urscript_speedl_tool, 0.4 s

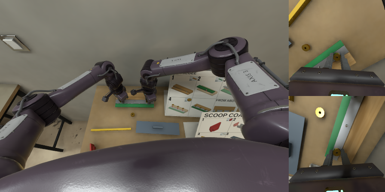R 25 702 366, 0 100 0, -39 0 92, 25. L -147 701 368, 0 100 0, -73 0 68, 23. Base. Head -8 60. Camera 1584, 0 87 50, 100 0 0

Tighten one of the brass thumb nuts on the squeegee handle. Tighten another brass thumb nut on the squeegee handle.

speedl(in_tool([0.001, 0.001, 0.000, 0.00, 0.00, 2.06]), a=5) # right
rq_move(226) # right
speedl(in_tool([-0.002, -0.002, 0.000, 0.01, 0.00, 2.08]), a=5) # left
rq_move(225) # left
set_base([0.000, 0.000, 0.000])
set_head([0.00, 0.00])
